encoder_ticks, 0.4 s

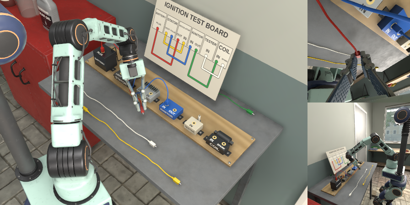R joints -60 45 -26 90 -5 77 -25, 403 205 81, -13 -58 -80, 91 -40 14, 12. Torso joints 341. Base. Camera -77 -603 1123, 38 56 -74, 83 -55 0
1365,2555,1748,3070,1989,2927,1760,12,341,0,0,2048

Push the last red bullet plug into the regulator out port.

1345,2450,1727,3141,2033,2823,1853,0,341,0,0,2048
